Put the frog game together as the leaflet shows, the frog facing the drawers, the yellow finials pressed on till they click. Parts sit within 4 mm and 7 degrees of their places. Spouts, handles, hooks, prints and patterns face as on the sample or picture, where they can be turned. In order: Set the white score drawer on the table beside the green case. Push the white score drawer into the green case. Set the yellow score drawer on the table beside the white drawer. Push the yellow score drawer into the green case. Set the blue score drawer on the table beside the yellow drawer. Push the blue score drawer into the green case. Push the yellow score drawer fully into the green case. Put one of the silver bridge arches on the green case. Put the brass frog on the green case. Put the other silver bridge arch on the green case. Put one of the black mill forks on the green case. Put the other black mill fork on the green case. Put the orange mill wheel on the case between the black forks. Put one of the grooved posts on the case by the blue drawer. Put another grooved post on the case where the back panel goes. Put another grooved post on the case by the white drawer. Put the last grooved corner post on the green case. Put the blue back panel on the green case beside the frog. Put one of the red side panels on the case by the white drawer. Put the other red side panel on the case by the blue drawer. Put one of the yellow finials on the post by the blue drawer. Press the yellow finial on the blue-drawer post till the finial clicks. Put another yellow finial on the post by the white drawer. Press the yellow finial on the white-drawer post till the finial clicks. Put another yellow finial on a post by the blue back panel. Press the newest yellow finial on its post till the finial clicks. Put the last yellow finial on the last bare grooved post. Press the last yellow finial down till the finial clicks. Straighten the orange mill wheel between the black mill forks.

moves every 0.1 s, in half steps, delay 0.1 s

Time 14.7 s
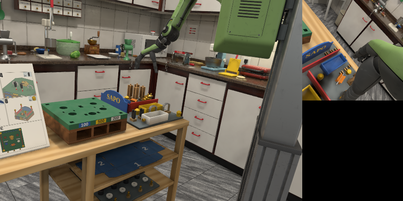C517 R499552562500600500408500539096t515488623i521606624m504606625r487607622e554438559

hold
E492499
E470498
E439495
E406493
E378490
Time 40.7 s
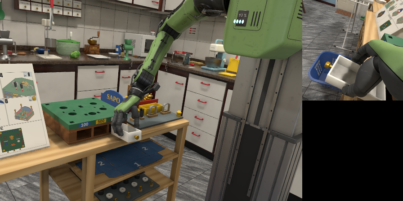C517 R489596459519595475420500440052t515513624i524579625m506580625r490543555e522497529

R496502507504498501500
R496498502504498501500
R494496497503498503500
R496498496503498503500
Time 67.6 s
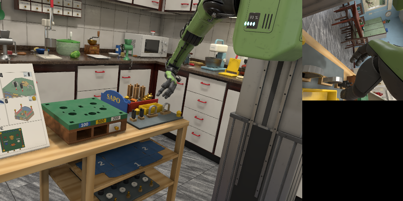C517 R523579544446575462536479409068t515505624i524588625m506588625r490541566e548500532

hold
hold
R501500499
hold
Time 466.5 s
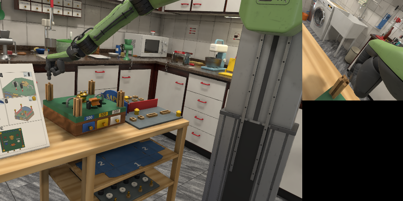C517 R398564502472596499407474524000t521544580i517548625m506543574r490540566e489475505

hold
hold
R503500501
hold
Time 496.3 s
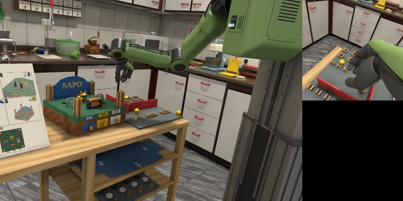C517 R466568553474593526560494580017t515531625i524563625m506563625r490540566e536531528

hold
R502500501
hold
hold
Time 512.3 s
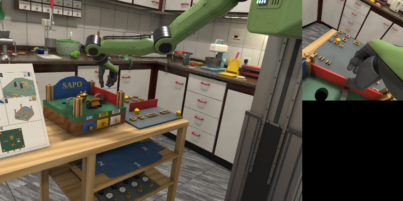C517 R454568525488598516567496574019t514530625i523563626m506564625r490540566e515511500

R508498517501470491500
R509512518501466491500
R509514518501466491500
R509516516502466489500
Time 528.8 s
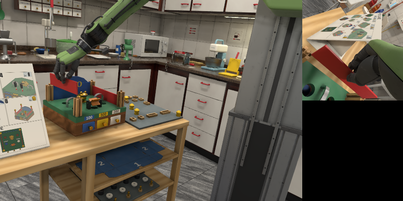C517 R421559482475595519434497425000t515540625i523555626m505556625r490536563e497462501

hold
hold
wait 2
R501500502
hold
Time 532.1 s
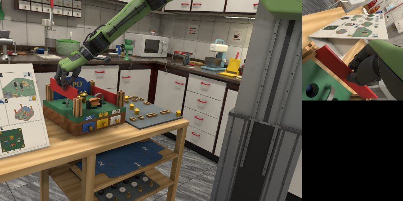C517 R421566482470594519435494425000t515540625i523555627m505555625r490536563e500471502

R498552501e504554500
R500542500e500542500
R500528500e493526499
Re494510501
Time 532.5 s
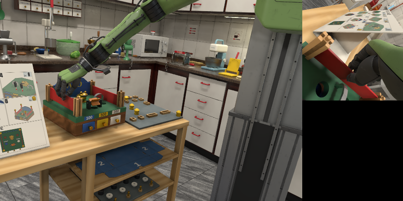C517 R421577482470594519435494425000t515540625i523555626m505556625r490536563e501482502

hold
R502500499
hold
hold
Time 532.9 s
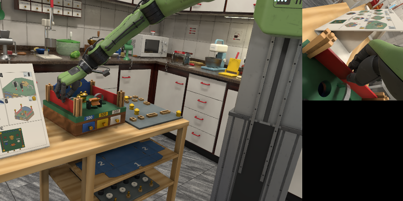C517 R421578482470594519435494425000t515540625i523555626m505555625r490536563e500483502

Rt502515494i498492497m500493496r500499501
R502502499t501505499i500498499m500498499
Rt500499500i500501500m500501500r500500499
Rt500498500i500502500m500502500r500501499
Rt500497500i499503500m500503500
R500502500t500495500i500505500m500504500
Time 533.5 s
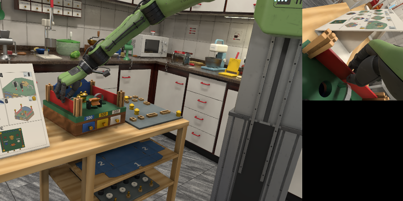C517 R421578482470594519434494425005t514538625i523557627m506558625r490536563e501483502

Rt500493500i500507499m500507500r500502502
Rt501495500i500504499m500503500r500503502
Ri500502499r500503502
Rt500497500m501499500
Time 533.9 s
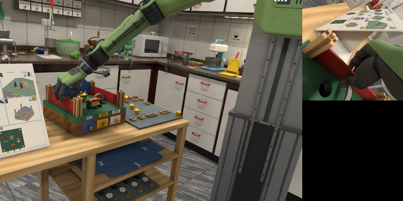C517 R421578482470594519435494425015t515533624i523563626m506563625r490538565e501483502

Rt500497500i501499500r500501501
hold
Rt500497500
R500500500r500501500
Rt500497500
Rt500497501
R500498500t500492501i500505500m500505500
R498490501501500497500t500482500i500512500m500512500
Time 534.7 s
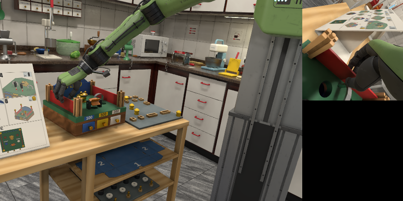C517 R421578482470594519435494425015t515532624i524562625m507562625r490540566e501483502

R498480501502500492500t499481500
R500470500504498486500t499482500
R497466499502498483500t499492500
R496462497497494481500t500503500
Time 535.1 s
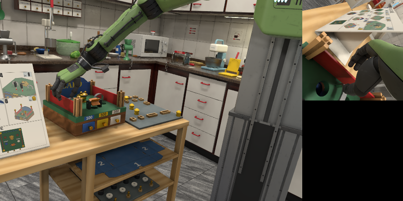C517 R421575482475595520435499424045t515514624i524573625m507574625r490540566e497476501

R497460499493490479500t500507500
R498458501490488481500
R499458503486490483500t500504500
R498460505487490484500
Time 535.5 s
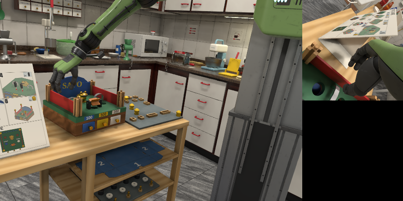C517 R421566481488598515440505420042t515518624i524574625m507574625r490540566e491468497

R499462503489490488500
R498466501490492490500
R498468501492494493500
R500480500495496496500
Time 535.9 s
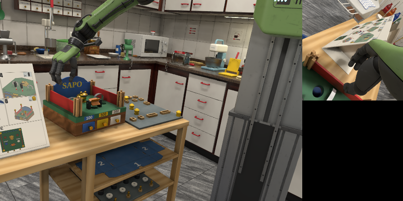C517 R420558482497600505446503416040t515519624i524574625m507574625r490540566e489466495

hold
hold
hold
hold
B499500495
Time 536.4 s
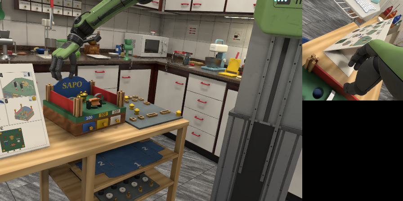C517 R420556482499600503448502415040t515519624i524574625m507574625r490540566e489465495

B498500486
R501500502 B497500475
R501500506 B496500465
B495500456
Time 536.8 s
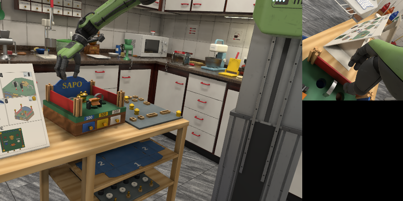C517 R423556491499600504443502418040t515519624i524574625m507574625r490540566e491465499

B494500448
R501500502 B493500441
B492501435
B492501429
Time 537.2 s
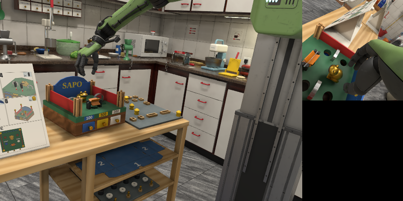C517 R436556523500600504431502428040t515519624i524574625m507574625r490540566e504465518

B491501425
B491501422
R501498501 B490501420
B490501419
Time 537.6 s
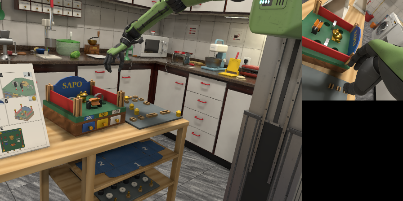C517 R463556562500600503416502445040t515519624i524574625m507574625r490540566e526465541

B490501419
R501500498 B491501421
B491501424
B492501429
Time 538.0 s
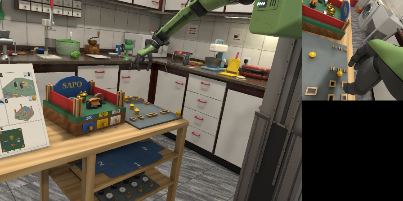C517 R500556595501600503406502467040t515519624i524574625m507574625r490540566e556465559

B492501435
B493501441
B494501448
R497500497 B495501457
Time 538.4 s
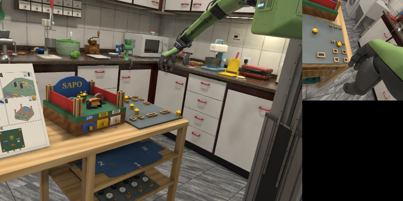C517 R534556615502600503401502486040t515519624i524574625m507574625r490540566e584465569

B496501466
B497500475
B498500485
R496500500
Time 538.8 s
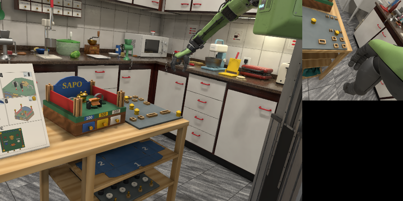C517 R552556621502600503400502495040t515519624i524574625m507574625r490540566e599465572

hold
hold
R498500500
hold
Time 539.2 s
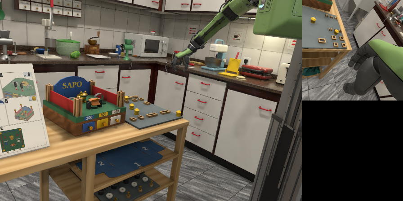C517 R552556622502600503400502496040t515519624i524574625m507574625r490540566e601465572

hold
R497492506497506506500
R491486513495512514500
R485490513492520515500
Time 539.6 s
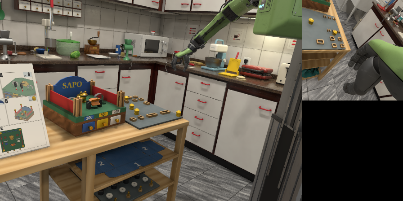C517 R551555622499600501400499499040t515519624i524574625m507574625r490540566e601466572

R479500506492524515500
R468516495493528511500
R459528484493532505500
R456532474496534500500
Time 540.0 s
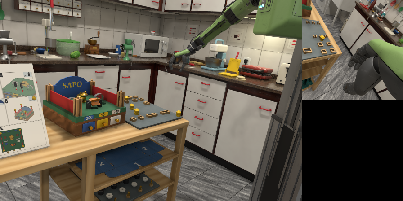C517 R545556623490599497402490518040t515519624i524574625m507574625r490540566e603469571

R459530470498532496500
R467524471505528492500
R473520473509526493500
R478518478512524497500
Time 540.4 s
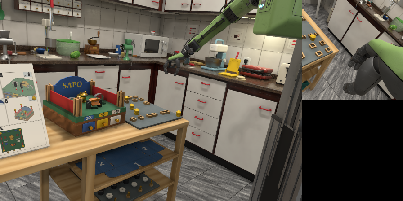C517 R537562617493600500409493540040t515519624i524574625m507574625r490540566e602467572

R482518480516522502500
R484514480520520504500
R486510480518518504500
R491504487512512503500
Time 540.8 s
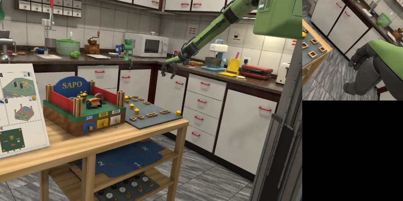C517 R533566612493599513416487553040t515519624i524574625m507574625r490540566e603468571

hold
hold
hold
R482514478499506512500
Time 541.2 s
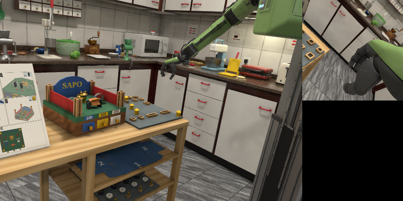C517 R532566612492598517419484556040t515519624i524574625m507574625r490540566e604471571

R459532452500512522500
R442542434500516522500
R433542427499516514500
R429542425495516510500
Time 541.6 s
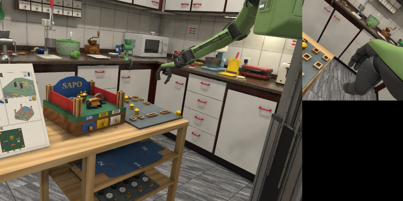C517 R523573601481597517427475563040t515519624i524574625m507574625r490540566e610489565

R427538422491516505500
R429532423490514501500
R433528423488512499500
R436526421486510497500
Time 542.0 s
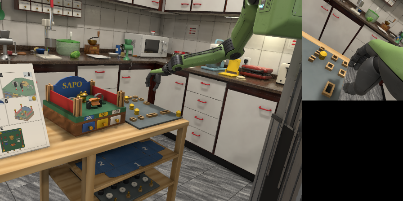C517 R508581584481597513435478573040t515519624i524574625m507574625r490540566e604512550

R436524419484508496500
R436520421484504496500
R439518424484502496500
R449514431486502499500
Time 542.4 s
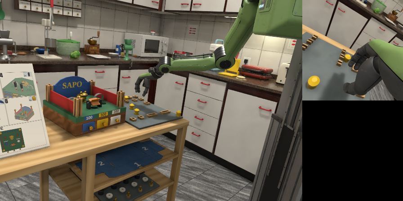C517 R494586567484599503438488578040t515519624i524574625m507574625r490540566e590523537

R456512439488500499500
R461512446488500497500
R467510452490500497500
R481506472494500499500
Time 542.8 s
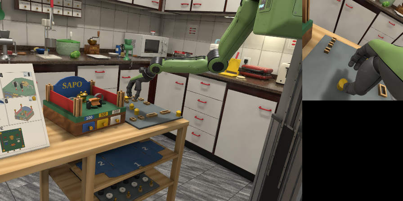C517 R485589553486599493439497579040t515519624i524574625m507574625r490540566e580527527

hold
hold
hold
hold
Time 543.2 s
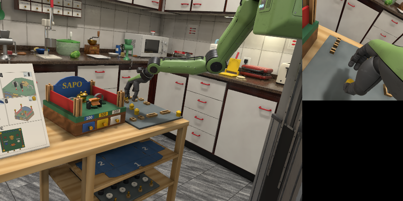C517 R483589551486599492438498579040t515519624i524574625m507574625r490540566e577528525

R509520509500502500500
R518540518498504500500
R516548518
R507542511498500500500
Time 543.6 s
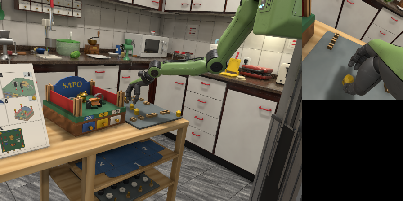C517 R485595554486599491440499580040t515519624i524574625m507574625r490540566e578528525

R502534504
R500526500498500500500
hold
R500502500
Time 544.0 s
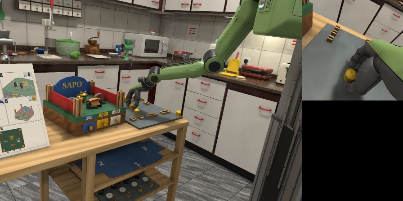C517 R486602554486599490440500580040t515519624i524574625m507574625r490540566e575528523

hold
hold
R500500500t500503500i500495500m500496500
Rt500504500m500495500
Ri500495500m500495500
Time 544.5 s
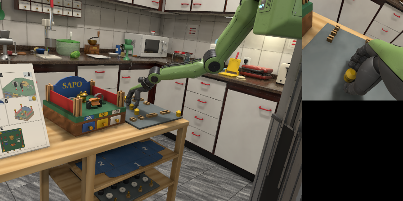C517 R486602554486599490440500580038t515520624i524573625m507574625r490540566e575528523

Rt500503500i500494500m500495500
Rt500503500i500495500m500495500
Rt500503500i500494500m500495500
Rt500503500i500494500m500495500
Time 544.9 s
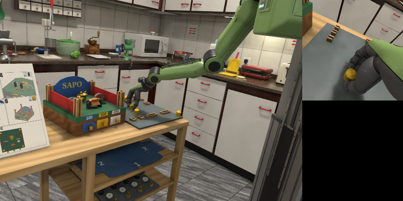C517 R486602554486599490440500580027t515524624i524565626m507567625r490540566e575528523

Rt500504500i499494500m500495500
Rt500499500i499499500m500495500
Rm500495500
Rt500506499i500495499m500498499
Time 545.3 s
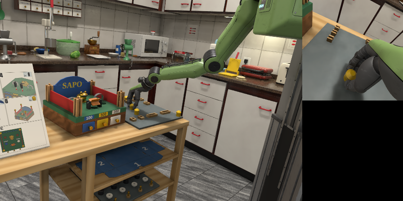C517 R486602554486599490440500580021t515525624i524561626m507561626r490540566e575528523

Rt501514497i499492498m499497498r500500498
Rt501515497r500500497
Rt501514497i499492498m500495498
Ri499492497m500495498r500500497
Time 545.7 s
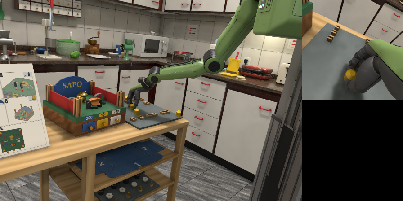C517 R486602554486599490440500580019t514526624i524560626m506560625r490541564e575528523

Rt502513497i498491497r500500497
hold
R500496500t503514497r500500497
R500482500502500500500
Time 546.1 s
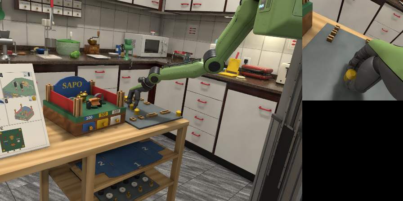C517 R486602554486599490440500580018t514527624i524560626m506560625r490541561e575528523

R500466500
R498446496504502500500r500501498
R495432491504502500500
R477428474502498500500
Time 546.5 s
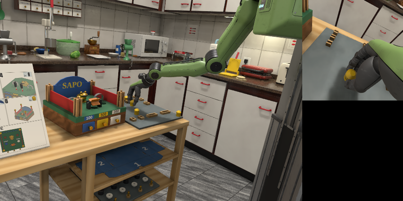C517 R486595554486599492440498580018t515527624i524560626m506560625r490541558e578528525

R458430454500492498500m500495498r500501499
R446434440498490496500t502515496i499490497
R440440436498488496500r499501499
R439446430496484496500
